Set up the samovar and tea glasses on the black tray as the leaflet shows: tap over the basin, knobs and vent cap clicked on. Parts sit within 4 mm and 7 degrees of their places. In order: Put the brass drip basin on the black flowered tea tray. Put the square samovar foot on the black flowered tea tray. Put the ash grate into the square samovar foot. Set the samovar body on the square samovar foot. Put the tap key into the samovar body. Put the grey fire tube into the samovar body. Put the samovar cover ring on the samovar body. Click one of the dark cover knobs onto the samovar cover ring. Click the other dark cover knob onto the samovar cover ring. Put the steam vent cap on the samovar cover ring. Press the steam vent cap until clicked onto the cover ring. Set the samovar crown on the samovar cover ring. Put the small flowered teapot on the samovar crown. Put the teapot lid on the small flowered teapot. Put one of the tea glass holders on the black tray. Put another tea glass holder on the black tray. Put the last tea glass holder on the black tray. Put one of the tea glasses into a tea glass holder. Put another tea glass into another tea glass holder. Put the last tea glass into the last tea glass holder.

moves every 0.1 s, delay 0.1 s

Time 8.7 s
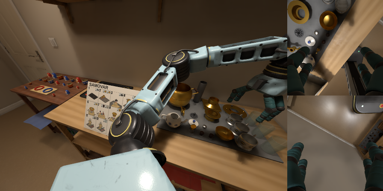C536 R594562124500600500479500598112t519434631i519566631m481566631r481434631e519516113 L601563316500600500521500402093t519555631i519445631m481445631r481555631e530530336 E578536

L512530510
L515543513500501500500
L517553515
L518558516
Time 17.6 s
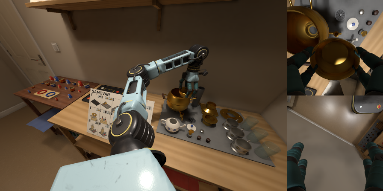C536 R595562124500600500479500598112t519434631i519566631m481566631r481434631e519516112 L563579371502600501512500401071t519543631i519455631m481457631r481543631e492550353 E578536

L467497506500497501500
L472498505
L471498505499498501500
Re501500500 L460499508500496501500e471505494
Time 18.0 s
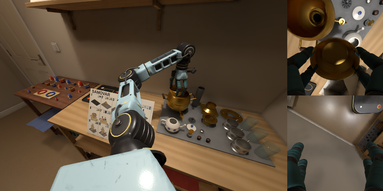C536 R595562124500600500479500598112t519434631i519566631m481566631r481434631e520516113 L550578374502600501516501401071t519543631i519455631m481457631r481543631e483554352 E578536

L446500511500495501500e458504491
Re500500500 L436503513500494501500i501526497m501523497r501476497e449499484
Re499500500 L432506514500494500500i501526497m501523497r501476497e445494479
L433512515500494500500i501526497m501523497r501476497e445488473
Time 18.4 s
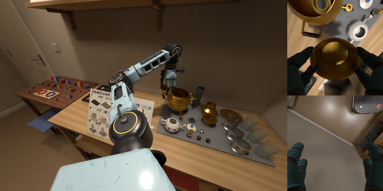C536 R595562124500600500479500598112t519434631i519566631m481566631r481434631e519517112 L534579377501600500521500402071t519543631i519455631m481457631r481543631e470556349 E578536

L435517516500494500500i501526497m501523497r501476497e449481470
L437522516500494501500i501526497m501523497r501476497e454475467
L439525516501494501500i501526497m501523497r501476497e461475467
L440528516501494500500i501526497m501523497r501476497e468485470
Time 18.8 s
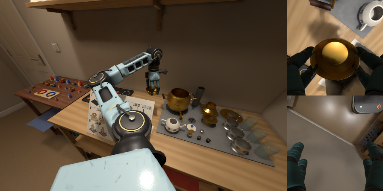C536 R595562124500600500479500598112t519434631i519566631m481566631r481434631e520516112 L512585383501600500528500404071t519543631i519456631m481457631r481543631e452551339 E578536

L442531516501494500500i501526497m501523497r501476497e474495474
L449532514500494500500i501526497m501523497r501476497e481503481
L459530512500495500500i501525497m501523497r501476497
L474521507i501526497m501523497r501476497
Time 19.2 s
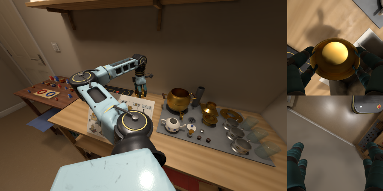C536 R595561124500600500479500598112t519434631i519566631m481566631r481434631e520516113 L493595388501600501534500406071t519543631i519456631m481457631r481543631e443547330 E578536

Li501525497m501523497r501476497
Li501525497m501523497r501476497
Li501525497m501523497r501476497
Li501525497m501523497r501476497
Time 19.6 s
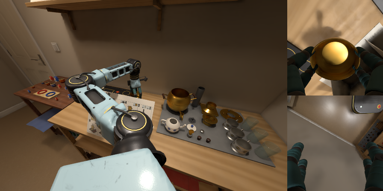C536 R595562124500600500479500598112t519434631i519566631m481566631r481434631e520516112 L486601390502600500537500407071t519543631i519456631m481457631r481543631e441549328 E578536

Li502525497m502523497r502476497
Li502525497m502523497r502476497
Li502525497m502523497r502476497
L501499499i502525497m502523497r502476497
Li502525497m502523497r502476497
Li502525497m502523497r502476497
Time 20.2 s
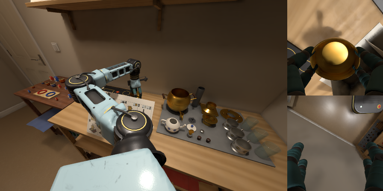C536 R595562124500600500479500598112t519434631i519566631m481566631r481434631e520516113 L486601390501600501537500407071t519543631i519456631m481457631r481543631e441549328 E578536

Li502525497m502523497r502476497
Li502525497m502523497r502476497
Li502525497m502523497r502476497
Li502525497m502523497r502476497
Li502525497m502523497r502476497 B498501500
Li502525497m502523497r502476497 B490506500
Li502525497m502523497r502476497 B479512499
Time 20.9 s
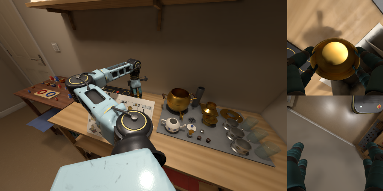C536 R595562124500600500479500598112t519434631i519566631m481566631r481434631e520516113 L486601390501600501537500407071t519543631i519456631m481457631r481543631e441549328 E578536

Li502525497m502523497r502476497 B468518498
Li502525497m502523497r502476497 B459523498
Li502525497m502523497r502476497 B452528498
Li502525497m502523497r502476497 B448530498
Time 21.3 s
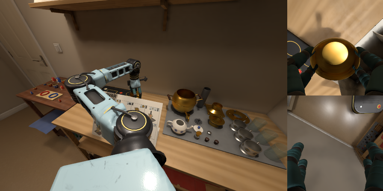C536 R594562124500600500479500598112t519434631i519566631m481566631r481434631e518517113 L486600390501600501537500407071t519543631i519456631m481457631r481543631e439549328 E578536

Lt499484499i502525497m502523497r502476497 B447531498
Li502525497m502523497r502476497 B448530498
Li502525497m502523497r502476497 B451528498
Li502525497m502523497r502476497 B457525498
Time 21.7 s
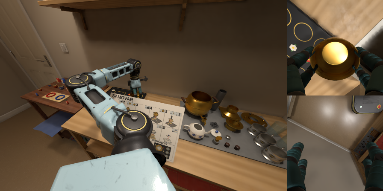C536 R595562124500600500479500598112t519434631i519566631m481566631r481434631e517516113 L487601390501600501537500407071t519543631i519456631m481457631r481543631e438549329 E578536

Li502525497m502523497r502476497 B465520498
Li502525497m502523497r502476497 B476514499
Li502525497m502523497r502476497 B487508500
Li502525497m502523497r502476497
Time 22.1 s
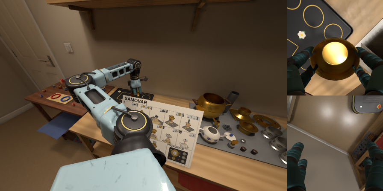C536 R595561124500600500479500598112t519434631i519566631m481566631r481434631e522517112 L487601390502600501537500407071t519543631i519456631m481457631r481543631e443549327 E578536

Li502525497m502523497r502476497
Li502525497m502523497r502476497
Li502525497m502523497r502476497
Li502525497m502523497r502476497
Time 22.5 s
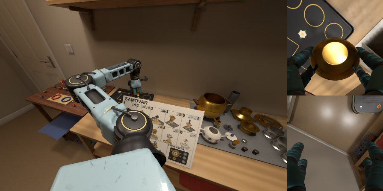C536 R595562124500600500479500598112t519434631i519566631m481566631r481434631e519516113 L486600390501600501537500407071t519543631i519456631m481457631r481543631e440549328 E578536

Li502525497m502523497r502476497
Li502525497m502523497r502476497
Li502525497m502523497r502476497
Li502525497m502523497r502476497
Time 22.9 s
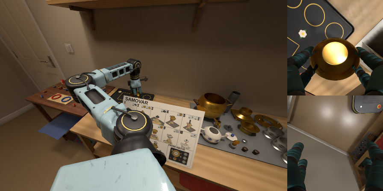C536 R595561124500600500479500598112t519434631i519566631m481566631r481434631e520516112 L487601390501600501537500407071t519543631i519456631m481457631r481543631e441549328 E578536

Li502525497m502523497r502476497
Li502525497m502523497r502476497
Li502525497m502523497r502476497
L499499500i502525497m502523497r502476497
L493499503500499500500i502525497m502523497r502476497
L484499507500498500500i502525497m502523497r502476497
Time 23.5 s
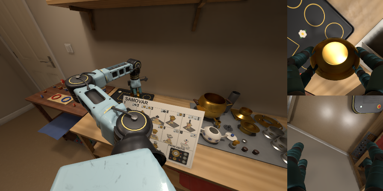C536 R595562124500600500479500598112t519434631i519566631m481566631r481434631e520516112 L486601390501600501537500407071t519543631i519456631m481457631r481543631e441549328 E578536

L472507512500496500500i502525497m502523497r502476497
L463516516500495500500i502525497m502523497r502476497
L457525519500495500500i502525497m502523497r502476497
L453530521501495500500i502525497m502523497r502476497
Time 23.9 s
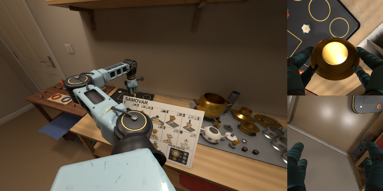C536 R595562124500600500479500598112t519434631i519566631m481566631r481434631e520516113 L479603394502600500540500408071t519543631i519456631m481457631r481543631e440549327 E578536

L452532521501495500500i502525497m502523497r502476497e500513502
L452533521501495500500i503525497m503523497r503476497e503514506
L452535521501494501500i503525497m503523497r503476497e505517507
L453536520501494501500i503525497m503523497r503476497
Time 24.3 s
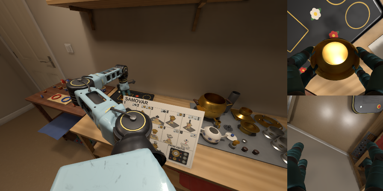C536 R595562124500600500479500598112t519434631i519566631m481566631r481434631e520517112 L465612400502600500545499411071t519543631i519456631m481457631r481543631e440553328 E578536

L456536519501495501500i503525497m503523497r503476497
L461535517501495501500i503525497m503523497r503476497
L471531513i503525497m503523497r503476497
L481526509i503525497m503523497r503476497
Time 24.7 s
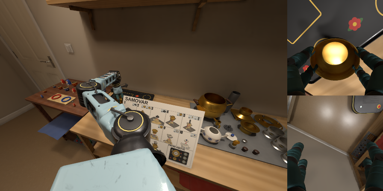C536 R595561124500600500479500598112t519434631i519566631m481566631r481434631e520516112 L447626407502600500551499414071t519543631i519456631m481457631r481543631e444559332 E578536

L490516505501499501500i503525497m503523497r503476497
L496508502i503525497m503523497r503476497
Li503525497m503523497r503476497
Li503525497m503523497r503476497
